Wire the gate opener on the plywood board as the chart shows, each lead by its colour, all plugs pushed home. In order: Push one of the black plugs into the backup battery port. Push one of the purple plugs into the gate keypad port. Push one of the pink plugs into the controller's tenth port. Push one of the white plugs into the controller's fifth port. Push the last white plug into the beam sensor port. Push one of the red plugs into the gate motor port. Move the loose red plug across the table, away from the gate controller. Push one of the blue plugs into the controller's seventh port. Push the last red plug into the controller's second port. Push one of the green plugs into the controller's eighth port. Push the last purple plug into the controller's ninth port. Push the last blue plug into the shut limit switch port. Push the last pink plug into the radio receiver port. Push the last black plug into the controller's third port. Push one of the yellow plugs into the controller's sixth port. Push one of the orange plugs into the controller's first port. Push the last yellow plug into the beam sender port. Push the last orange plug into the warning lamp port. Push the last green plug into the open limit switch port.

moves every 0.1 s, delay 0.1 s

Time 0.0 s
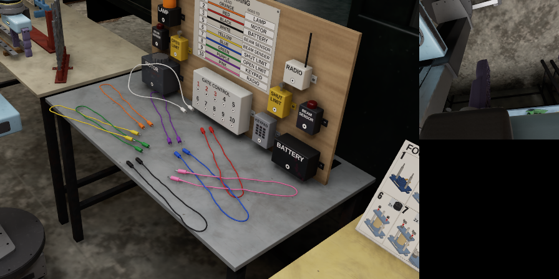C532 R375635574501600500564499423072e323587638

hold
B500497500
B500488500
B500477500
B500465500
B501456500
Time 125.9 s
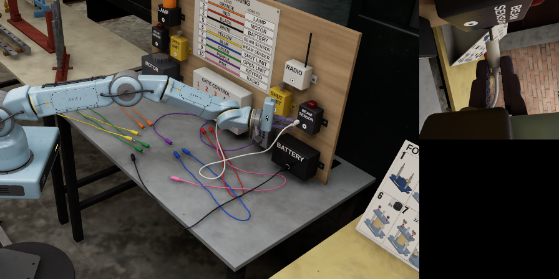C532 R576693579597501476501400499012e447675591

R503505499499498500500
R503504500
R503504498500499499500
R503505498
R502505499
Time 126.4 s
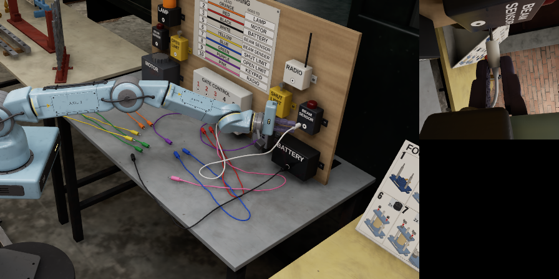C532 R577696578598500479500400499012e448679589

R503504500
R503504501
R503504501
R503502502
R503502502
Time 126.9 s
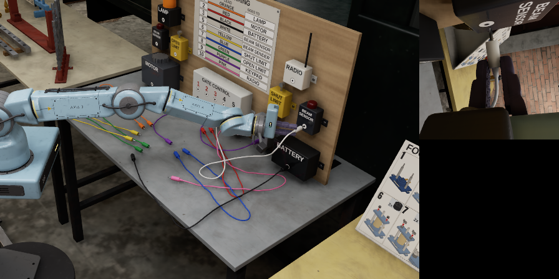C532 R579698578598500479500400499012e448686589

R502500503
R501499503
R502500503500499500500
R502499503
R502499502500498500500
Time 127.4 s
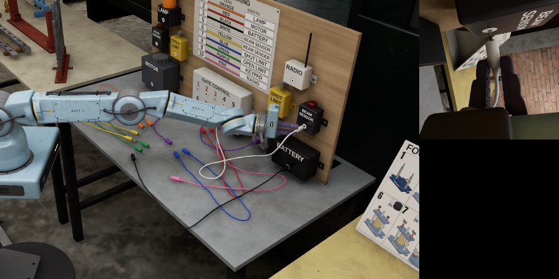C532 R580698579598500479500400499012e449690588

R501499503500497500500
R501499503500497500500
R501499503500497500500
hold
R501499503
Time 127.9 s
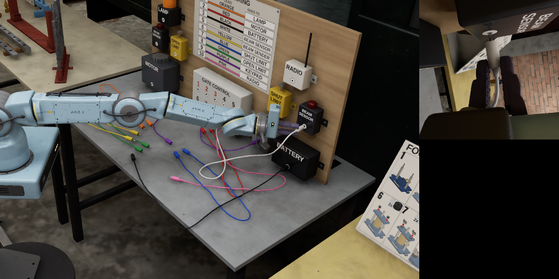C532 R580698579599501483501400499012e449689587

hold
hold
hold
R500500504
R500500505500498500500
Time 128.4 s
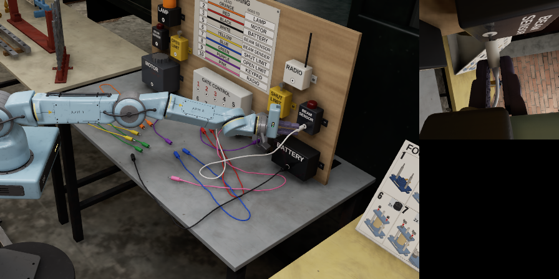C532 R580698580599501483500400499012e449689587

R501500505
R501500504500498500500
R502500505500497500500
R502500505500497500500
R502500505500497500500
